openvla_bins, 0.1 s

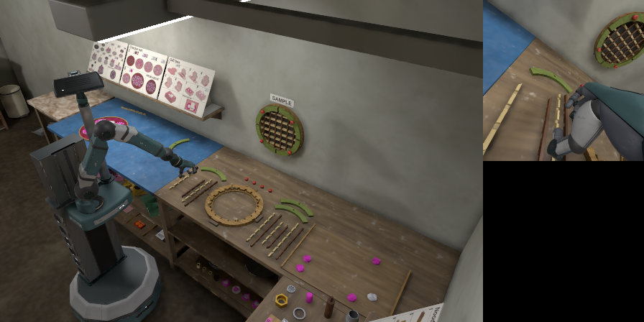R -312 90 2076, 1 81 59, 88 -29 38, 29, tips 16 16 107, 16 78 108, 7 43 74. Base. Camera 1393, -1 -81 -59

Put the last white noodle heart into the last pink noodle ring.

128 128 128 128 128 128 78 128 128 128 128 128 128 128 128 128 155 128 128
